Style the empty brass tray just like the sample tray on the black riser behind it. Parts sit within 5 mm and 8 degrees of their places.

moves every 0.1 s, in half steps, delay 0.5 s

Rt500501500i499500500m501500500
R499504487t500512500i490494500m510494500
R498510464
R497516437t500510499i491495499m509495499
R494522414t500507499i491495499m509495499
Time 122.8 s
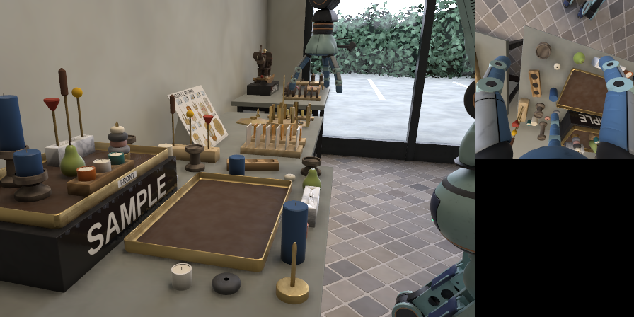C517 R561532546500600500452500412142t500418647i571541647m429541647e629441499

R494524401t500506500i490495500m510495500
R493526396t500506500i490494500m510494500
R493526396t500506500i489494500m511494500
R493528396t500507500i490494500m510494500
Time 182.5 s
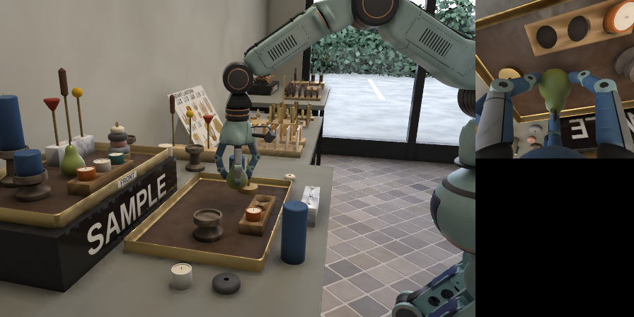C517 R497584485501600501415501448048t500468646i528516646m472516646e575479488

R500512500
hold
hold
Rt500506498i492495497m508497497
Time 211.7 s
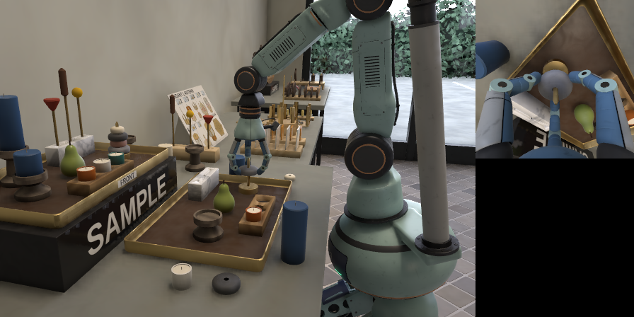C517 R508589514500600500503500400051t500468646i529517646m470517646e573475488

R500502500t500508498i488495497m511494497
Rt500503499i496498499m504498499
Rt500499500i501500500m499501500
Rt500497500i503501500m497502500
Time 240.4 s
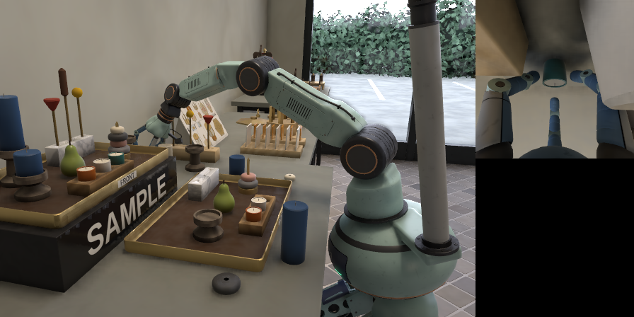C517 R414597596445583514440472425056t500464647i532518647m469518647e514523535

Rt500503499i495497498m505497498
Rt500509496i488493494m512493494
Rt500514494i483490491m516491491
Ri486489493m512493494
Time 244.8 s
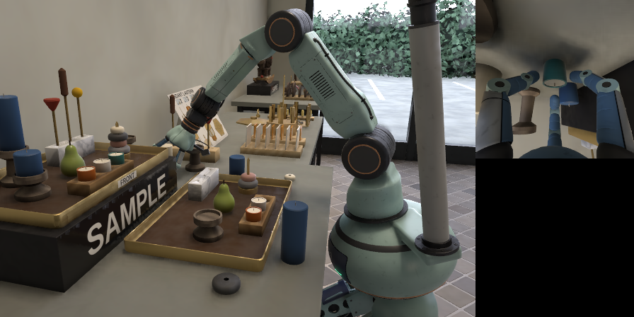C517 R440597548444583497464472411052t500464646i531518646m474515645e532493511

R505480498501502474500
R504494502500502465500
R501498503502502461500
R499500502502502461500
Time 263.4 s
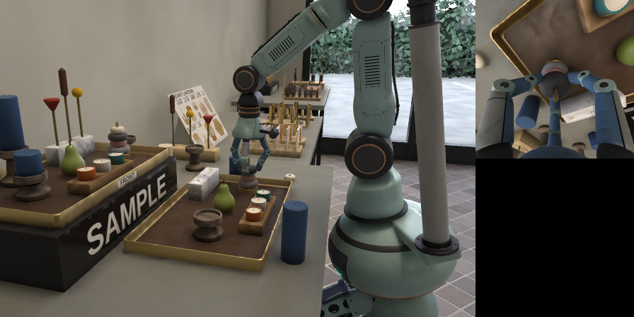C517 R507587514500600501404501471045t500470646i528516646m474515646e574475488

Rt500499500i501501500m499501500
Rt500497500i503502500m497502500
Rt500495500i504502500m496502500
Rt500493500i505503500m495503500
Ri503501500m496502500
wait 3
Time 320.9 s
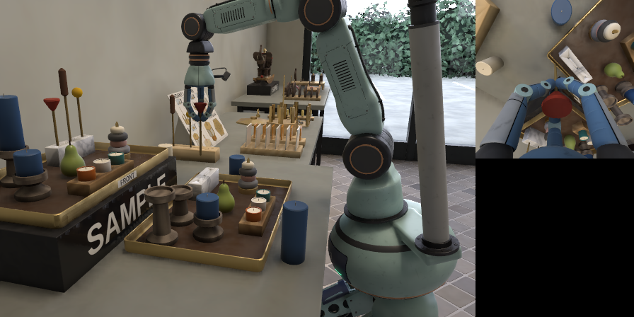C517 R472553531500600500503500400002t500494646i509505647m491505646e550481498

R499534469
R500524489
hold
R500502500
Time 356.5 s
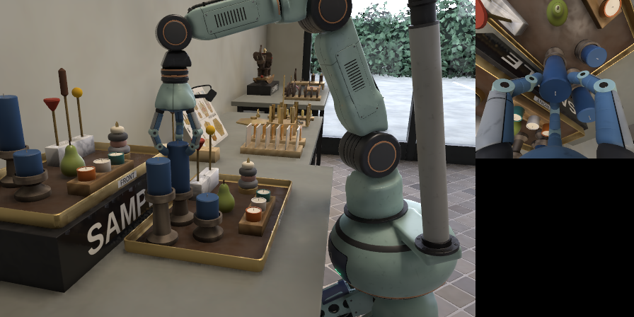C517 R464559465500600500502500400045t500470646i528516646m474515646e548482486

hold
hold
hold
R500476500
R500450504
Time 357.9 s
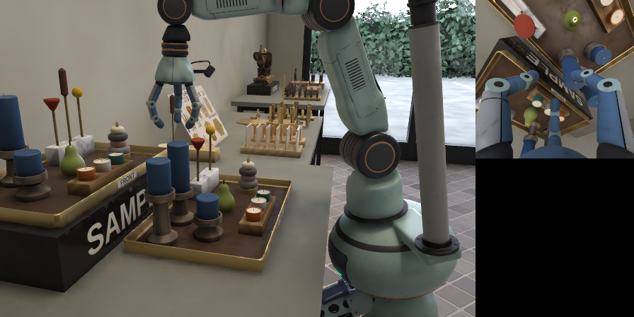C517 R462545479496600501502501400058t500463646i532518646m468519646e550481488

R482492606510500513500
R481492607510500513500
R483492608509500515500
R483492606509500515500
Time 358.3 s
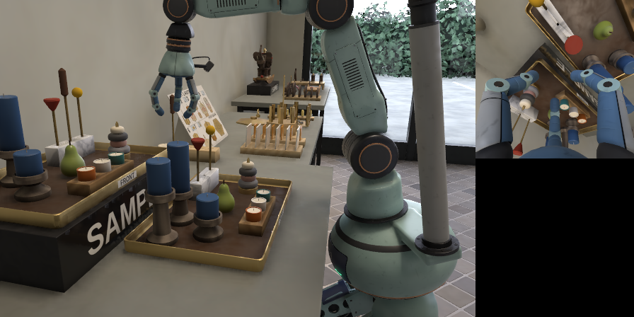C517 R458542503489599506502506400058t500463646i532518646m468519646e552480491

R483492608510500513500
R481494607510500513500
R482492606509502515500
R483492608509502515500
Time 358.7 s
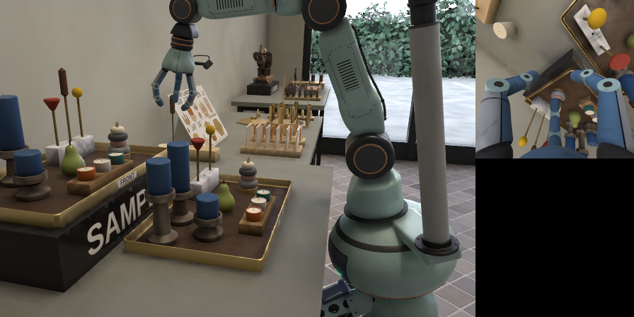C517 R453541526479597511502512401058t500463646i532518646m468519646e550480495

R483492606510500513500
R481492607510500513500
R482492606508500512500
R482494606506500511500
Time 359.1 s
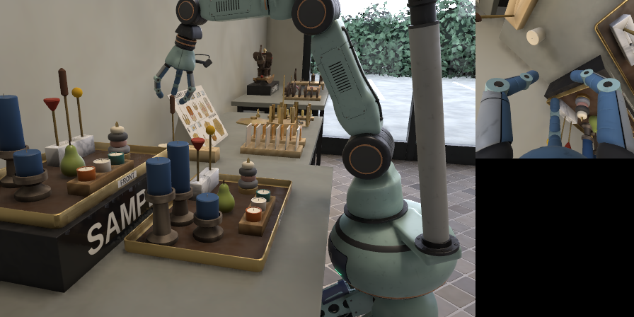C517 R449539550470594516500517402058t500463646i532518646m468519646e547482500

R483494608506500511500
R482492606507500510500
R483492597507500510500
R487496578506502507500
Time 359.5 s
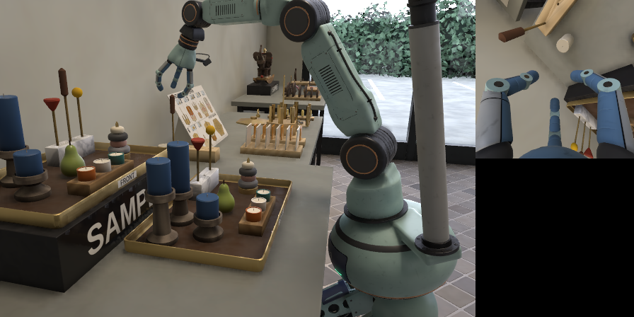C517 R445537573461590522498523403058t500463646i532518646m468519646e541486508

R492496553504502506500
R495498526
R499500508
hold
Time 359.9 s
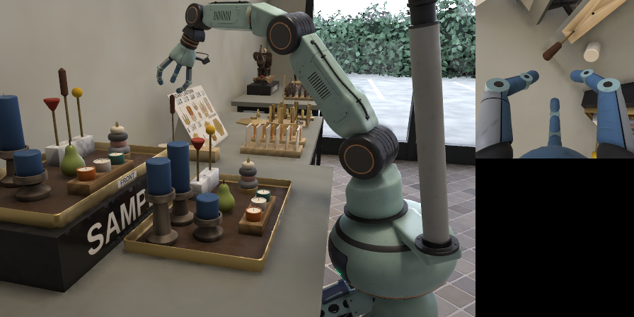C517 R441535596455586525497526404058t500463646i532518646m468519646e534494522

hold
hold
R498516499t500505500i495497500m505497500
R496536498499498497500t500501500i499499500m501499500
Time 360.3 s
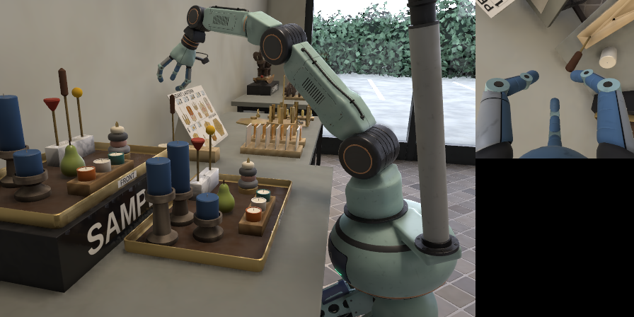C517 R439535606452584527495528404058t500463646i532518646m468519646e531501531

R496552498t500505499i493496498m507496498
R500562500t500504500i496498500m504498500
R501556498
R500548500t500503501i498499501m502499501
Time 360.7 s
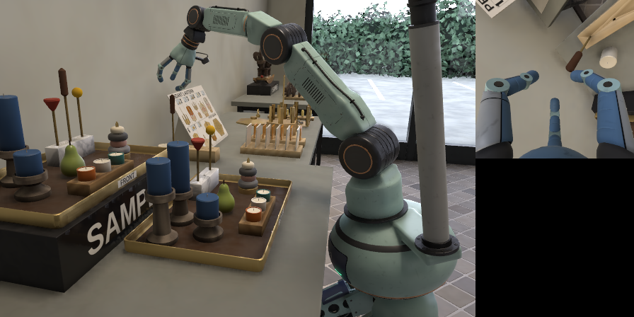C517 R439535606452584527495528404058t500463646i532518646m468519646e531501531

R500536500t500504501i497498501m503498501
R500528500t500502499i497499499m503498499
Rt500507498i490495497m510494497
R500504500t500503499i496498499m503498499
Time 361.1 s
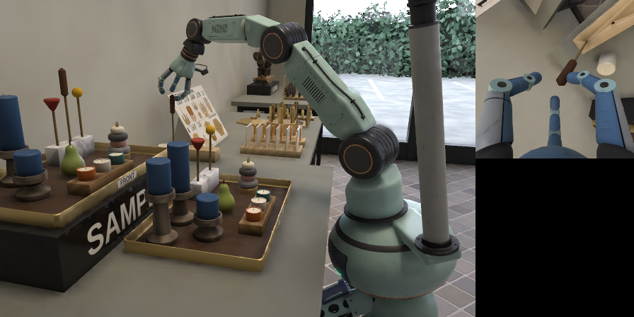C517 R439547606453584526496528404046t500468646i526515646m474515646e531500530

Rt500506499i493496498m507496498
Rt500498502i504502502m496502502
Rt500502502i499499502m502499502
Rt500503501i502501501m499500501
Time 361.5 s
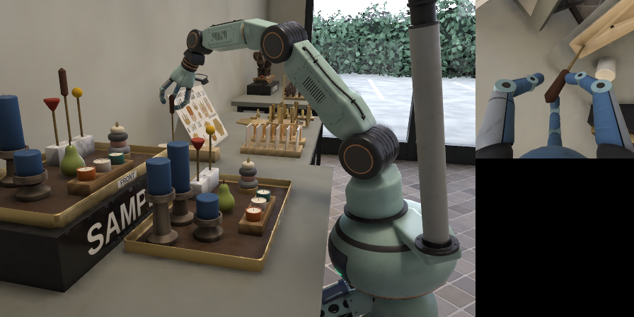C517 R439554606453584526496528404038t500472646i523514646m477514646e531500529

Rt500504498i495497498m505497498
Rt500506498i492495497m508496497
Rt500504498
hold
Rt500501500m502499500
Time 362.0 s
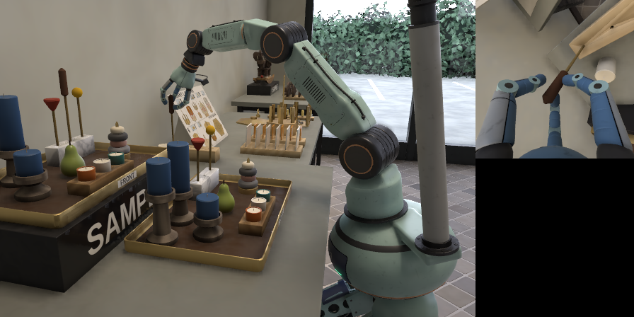C517 R439554606453584526496528404031t500475647i520512646m480511646e531500529

Ri498499500m501499500
Rt500501500
Rt500502500i498499500m502498499
Ri497499499
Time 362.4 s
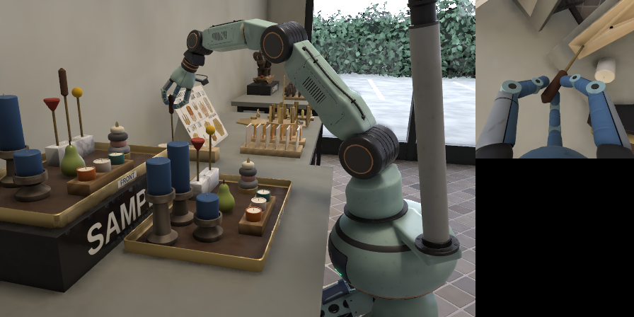C517 R439554606453584526496528404018t500482645i516509645m486508645e531500529

Rm503498499
Rt500503499
R500498500i497498499
R500484500t500502499i498499499
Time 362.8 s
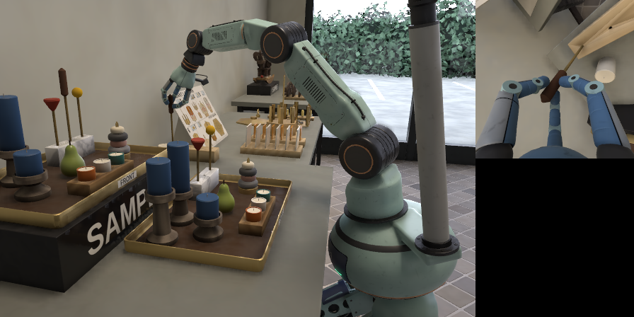C517 R439554606453584526496528404018t500482645i515508645m486508645e531500529

R500470500
R500462500
R500462500
R500464500
R500468500
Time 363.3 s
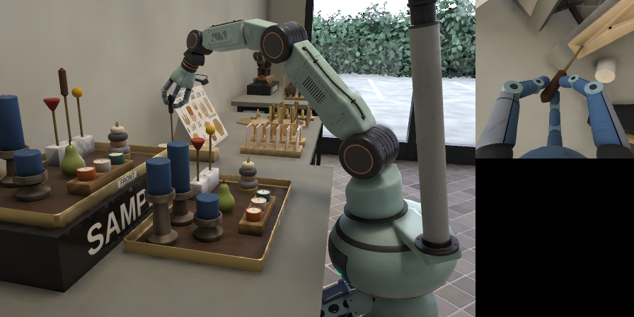C517 R439554606453584526496528404017t500482646i514508645m486508645e531500529

R500480500
Rm501498499
R499500502
Ri498499500m502497499
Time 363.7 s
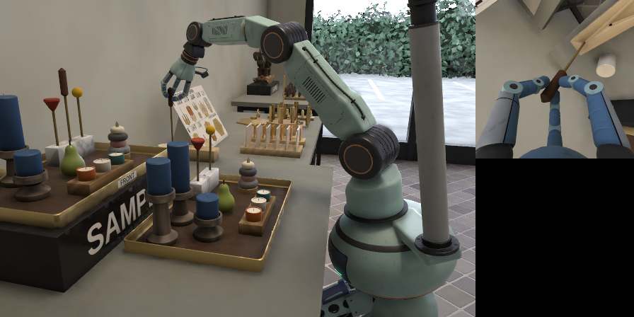C517 R439546606453584526496528404017t500482646i514508645m486508645e531500529

hold
hold
R502478495
R506456485498500499500t500503499
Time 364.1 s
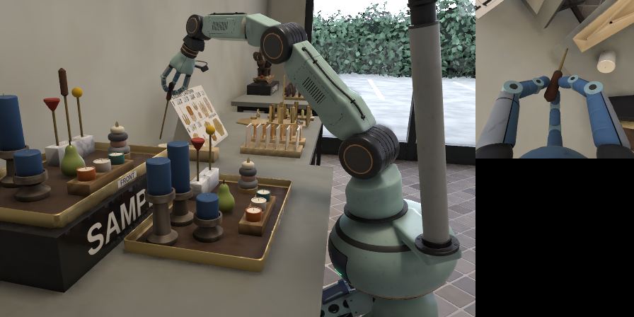C517 R439542606453584526496528404016t500482646i513508645m487508645e531501530

R516446459497500497500
R525450434496500494500
R531464415497500492500
R533482405497500492500
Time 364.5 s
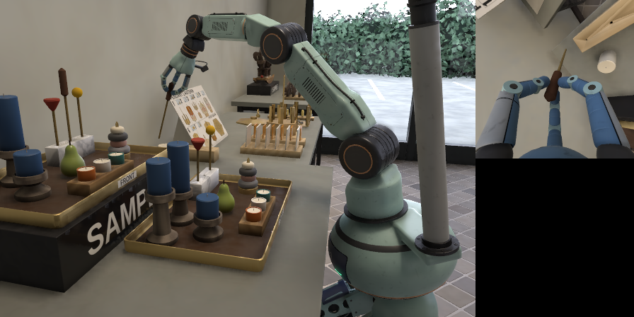C517 R439542606453584526496528404016t500482646i513507645m487507645e531501530

R535492402495500491500
R537498401493500490500t500503499i498498499m504497498
R537500402493500490500t500504499i497498499m505496498
R536500404493500490500i497497498m505496497
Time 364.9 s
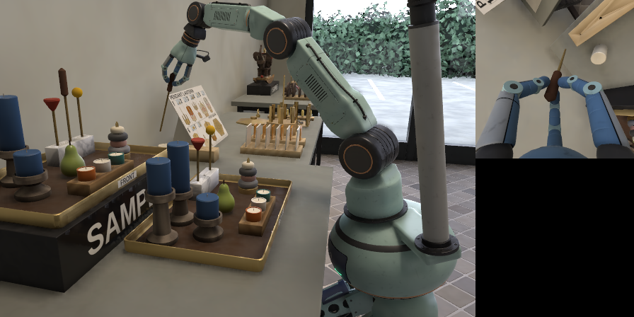C517 R442532598455586525497526404015t500483646i513507645m487507645e534496525

R535500402493500490500
R537500402494500489500
R537500401494500489500t500505498i497499499
R535500402493498490500
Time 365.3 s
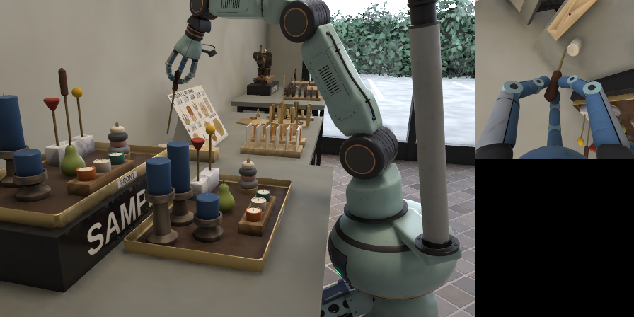C517 R450530577460589522498524403015t500483646i513507645m487507645e543485510

R535500402493498490500
R537500402495500491500
R536502404494500493500
R536504404494500493500
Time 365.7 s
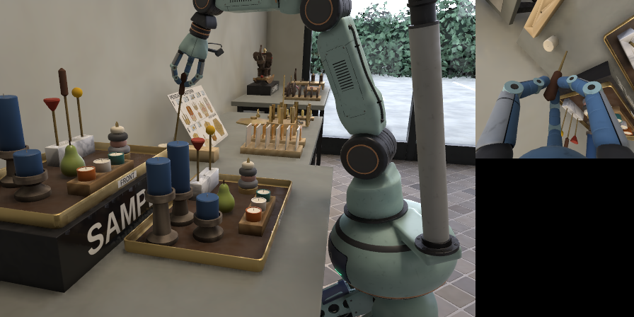C517 R458530556466592519499520402014t500482646i513506645m488507645e553479498

R534512408494500493500
R529524419496500494500
R519534447
R509536475
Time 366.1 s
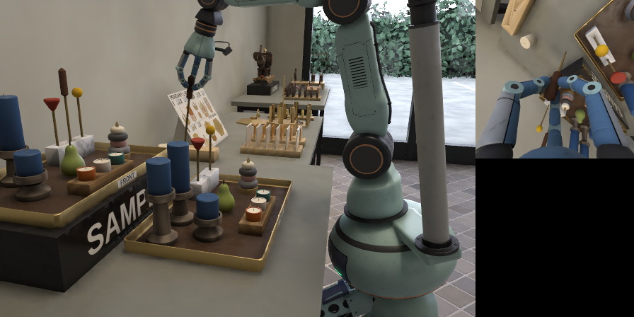C517 R466530534472595516501517401014t500483646i513507645m488507645e564476491

R501524492t500504498i498498499m503497498
Rt500503499i500499500m502497499
hold
hold
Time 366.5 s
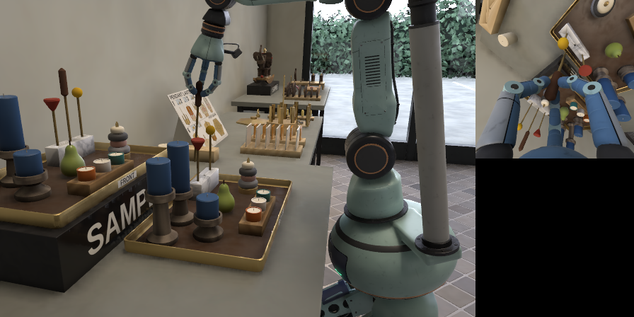C517 R474533515476596514501514401014t500483646i513507645m488507645e574474489

hold
hold
hold
R502500501499500497500
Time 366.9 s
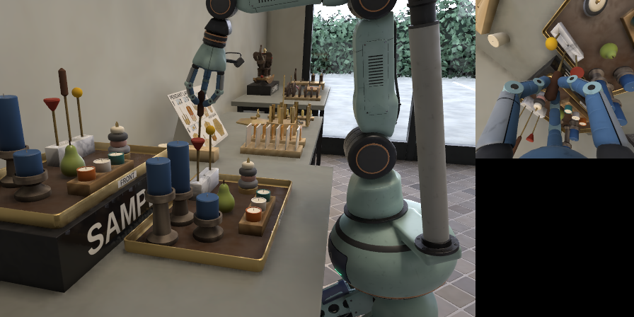C517 R475538511476596513501514401015t500483646i513507645m488507645e576474489

R502502501
R501504503500500496500
Ri498499499m502498499
R501504503500500496500
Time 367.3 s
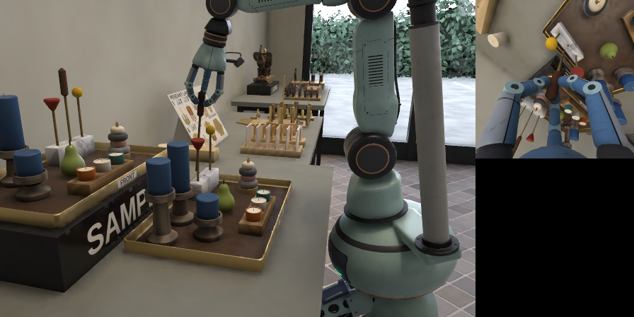C517 R475538511476596513501514401015t500483646i514507646m487507645e575474489

R502504501500500496500
R502502501500500496500
R502502501
R501504503499500497500
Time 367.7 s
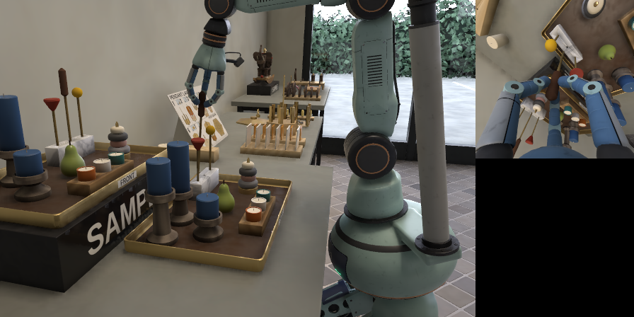C517 R475538512479597513501513401015t500483646i514507646m487507645e574474489

R501502503500500496500
R502502501
hold
R500500500
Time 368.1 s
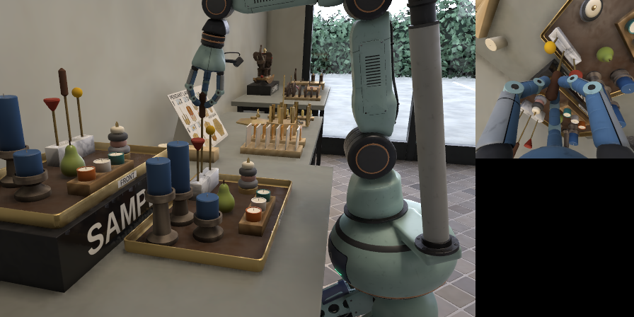C517 R476539512482597513502513401015t500483646i514507646m487507645e573475489

hold
hold
hold
R500500496
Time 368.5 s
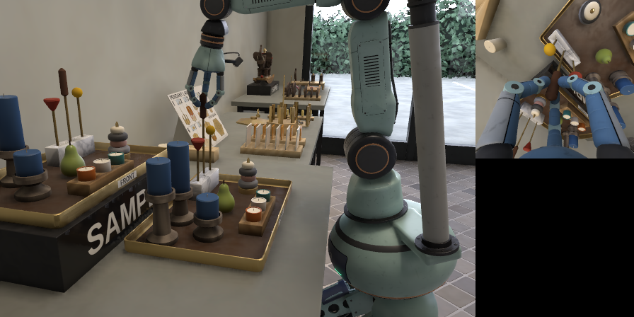C517 R476539512484598513502513401015t500483646i514507646m487507645e572475489

R499500493
hold
R501500498
hold
hold
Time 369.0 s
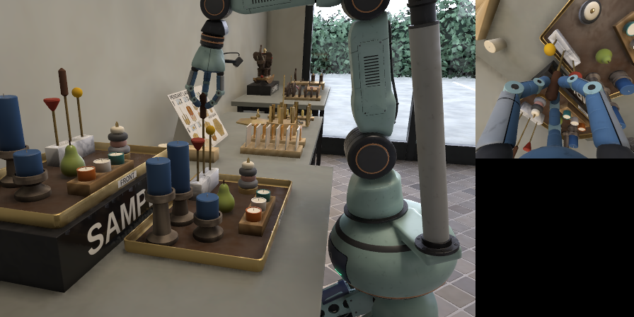C517 R476539512484598513502513401015t500483646i514507646m487507645e572475489

Ri497500499m503499499
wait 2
R500502500
R499506502
R499512502
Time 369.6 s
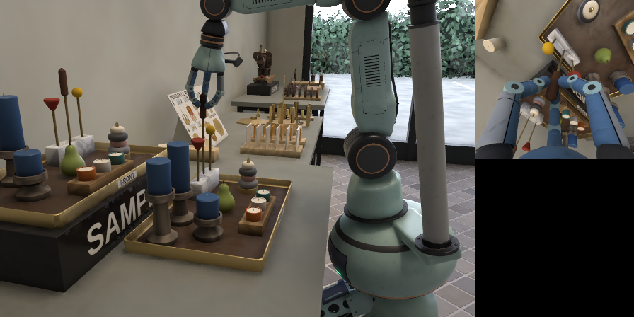C517 R476539511484598513502513401015t500483646i514507646m487507645e572475489

R500514500
hold
R500504500i499498499m503498498
hold
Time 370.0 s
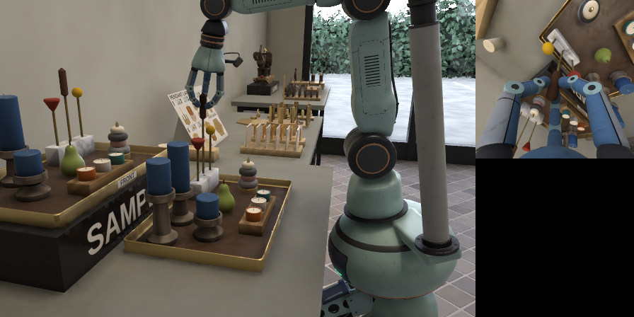C517 R476540511484598513502513401015t500484646i513508646m487508646e572475489

R500502500
R500500500
R500490500
R498482499
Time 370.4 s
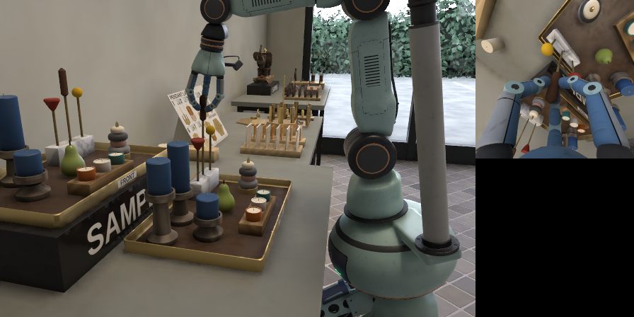C517 R476542511483598513502513401015t500484646i513508646m487508646e572475489

R495482498
R490486498
hold
hold
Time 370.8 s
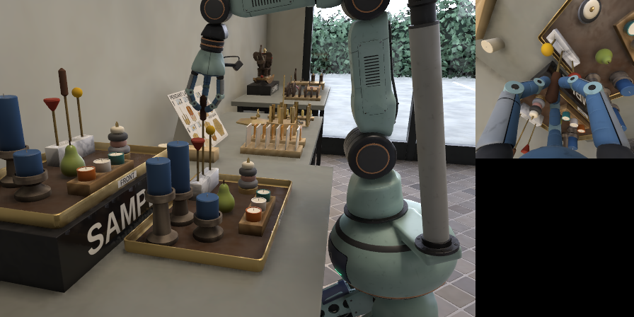C517 R476542511484598513502513401015t500483646i513508645m488508645e572475489

hold
hold
R498500499
hold
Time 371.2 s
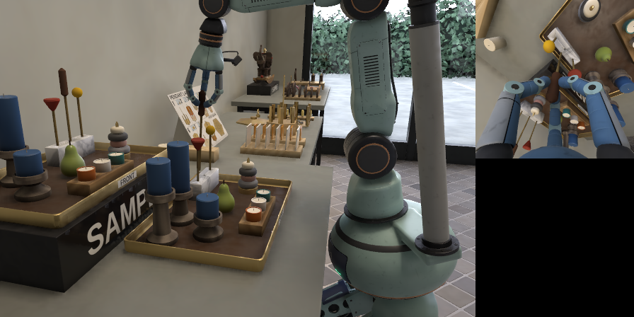C517 R475538511483598513502513401015t500483646i513508646m488508645e571475490

hold
hold
R501502503498500499500
R503504503497500497500
R502506505495500496500
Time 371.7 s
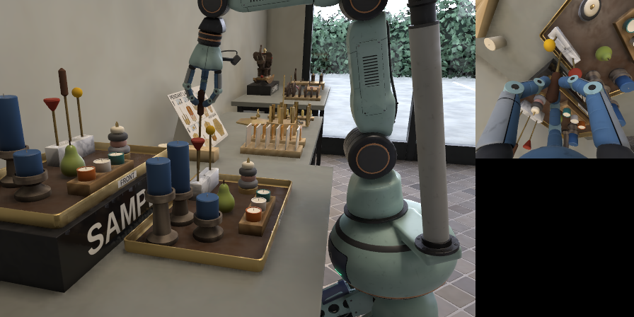C517 R474538511484598513502513401015t500483646i513508646m488508645e571475490

R500506504
R501506503497500497500
R503504503497500497500i498497499m501499499
R502506505495500496500
hold
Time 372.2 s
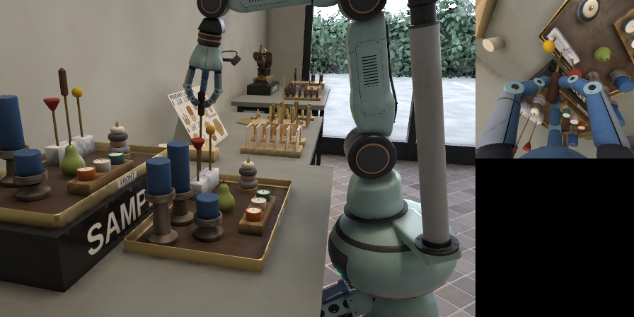C517 R475539511485598511502512401015t500483646i513508646m488508645e570475490

R499504502499500497500
hold
R500500500
hold
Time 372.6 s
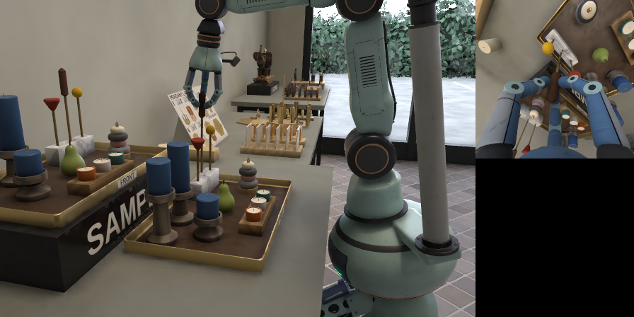C517 R475540512487599509503509400015t500483646i514508646m488508645e569475490

hold
hold
R503500499
R505500498
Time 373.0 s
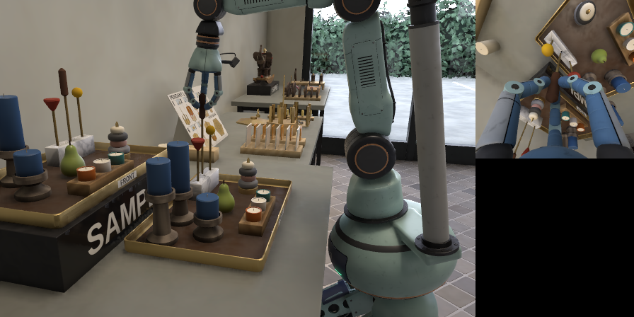C517 R475540513489599507503508400015t500483646i514507646m488508645e567475490

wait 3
R502504501
R504510502
R502512501
R500512500i497499499m501498500
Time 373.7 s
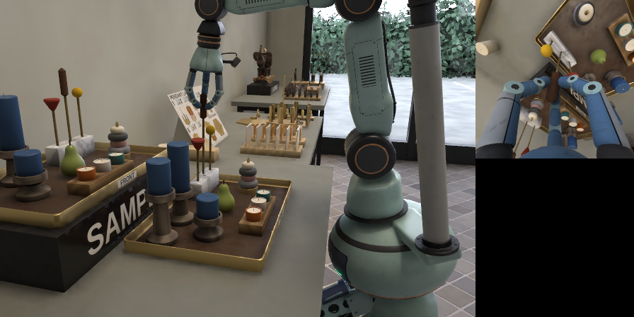C517 R476540512489599508503508400015t500483646i514507646m488508645e568475490

hold
R500504500
hold
hold
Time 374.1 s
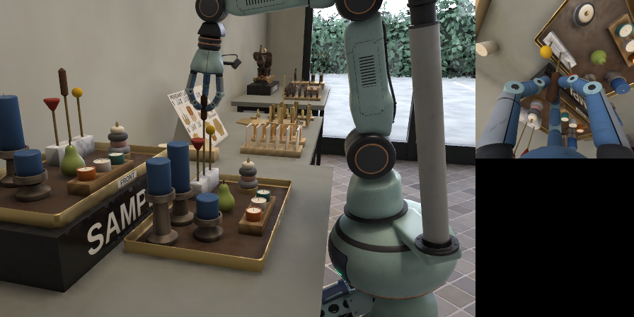C517 R476542512489599507503508400015t500483646i514507646m488508645e568475490

R496508498499500497500
R494518499
R494530499
R498536499
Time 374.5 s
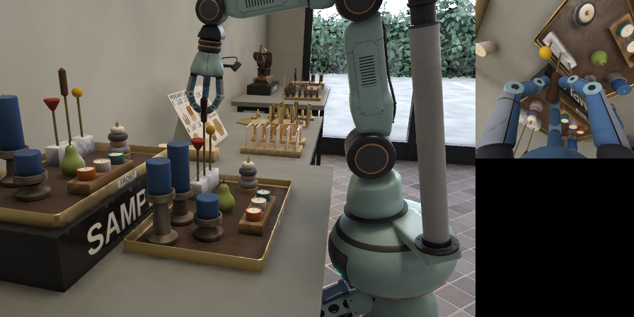C517 R476543512489599507503508400015t500483646i513508646m487508645e568475490

R502530495502500501500
R503520493504500502500i499497499m502499499
R502510495
hold
